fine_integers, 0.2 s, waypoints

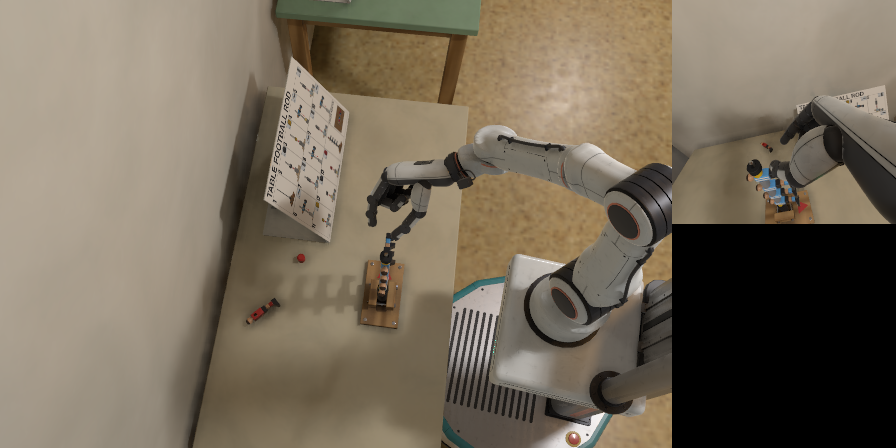R 480 -74 376, 22 68 -70, 96 -29 2, 20, tips 22 37 176, 21 96 178, 9 61 99, -14 58 89, -31 56 80. Base. Camera 404 454 1759, 12 -34 -93, -97 -25 -4
47986,-7414,37563,-20376,-15171,-8774,1979,2166,3742,17642,2132,9605,17843,897,6095,9921,-1436,5781,8871,-3097,5604,8035,0,0,0

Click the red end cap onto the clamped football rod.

53071,-9772,37335,-22406,-13024,-9611,1948,2189,3739,17645,2116,9543,17832,897,6095,10221,-1436,5781,9171,-3025,5607,8167,-1,14,0
